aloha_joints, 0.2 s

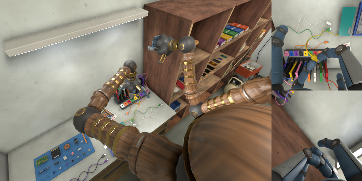R joints -13 20 8 136 -6 -90 0, 741 -202 567, 91 0 -43, 43 0 91, 0, tips 0 33 117, 17 0 179, 1 -8 152, -17 0 179. L joints 26 66 -90 90 68 -88 19, 681 17 255, -2 -3 -100, -70 72 -1, 10, tips 0 15 162, 117 0 177, 0 -15 162, -119 0 176. Torso joints 641. Base. Camera 138 368 1020, 55 -38 -74, -59 -81 -3
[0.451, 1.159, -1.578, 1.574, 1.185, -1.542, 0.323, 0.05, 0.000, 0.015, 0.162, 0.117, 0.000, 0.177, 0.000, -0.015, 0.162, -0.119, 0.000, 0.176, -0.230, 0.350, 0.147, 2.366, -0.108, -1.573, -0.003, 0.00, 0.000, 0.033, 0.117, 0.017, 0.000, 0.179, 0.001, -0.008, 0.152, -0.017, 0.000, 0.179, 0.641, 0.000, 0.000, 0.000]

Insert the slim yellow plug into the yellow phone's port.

[0.480, 1.148, -1.543, 1.599, 1.179, -1.582, 0.553, 0.00, 0.000, 0.002, 0.151, 0.117, 0.000, 0.177, 0.000, 0.005, 0.145, -0.120, 0.000, 0.176, -0.242, 0.222, 0.147, 2.353, -0.107, -1.436, 0.030, 0.00, 0.000, 0.035, 0.122, 0.018, 0.000, 0.179, 0.000, -0.020, 0.140, -0.017, 0.000, 0.179, 0.641, 0.000, 0.000, 0.000]
